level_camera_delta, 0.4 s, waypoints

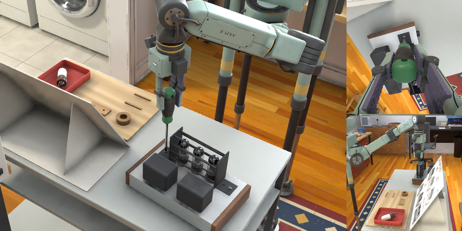R 23 810 1004, 0 100 -1, 80 0 61, 31. Base. Camera 1037, 3 65 76, 100 -4 0

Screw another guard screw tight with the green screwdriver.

R503502501501610499488 B500500500
